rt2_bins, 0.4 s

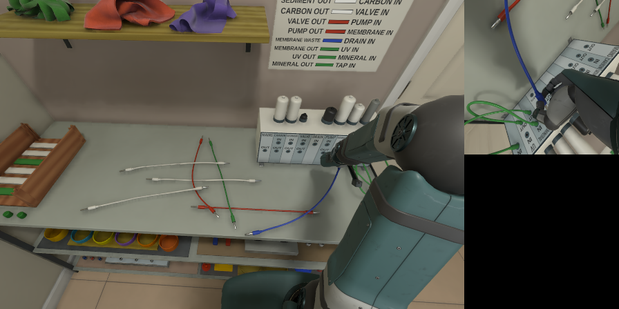R 523 -210 966, 36 -76 -54, 48 65 -59, 0, tips 17 36 105, 19 57 108, 6 45 62. Base. Head 2 48. Camera 19 176 1559, 67 2 -74, 4 -100 0

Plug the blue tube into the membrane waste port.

0 148 104 67 120 186 183 255 128 128 128 128 128 128 128 128 128 128 128 128 128 128
